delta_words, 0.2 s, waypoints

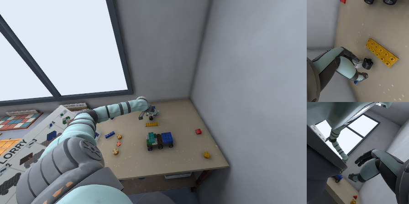R 183 467 -29, -44 50 74, -25 -87 43, 35, tips 13 16 104, 18 63 106, 4 64 105. L -51 575 553, -30 86 41, -95 -25 -16, 27, tips 13 -12 104, 13 -66 105, 5 -37 62. Base. Head 40 35. Camera 623, -3 63 78, 100 5 0

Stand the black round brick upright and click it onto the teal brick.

R right 0 close 1t500500500i500500500 L right 2 down 1 tipaway 2 ccw 1 tipleft 1 open 2t500502500i500498500m500500500 B500500500
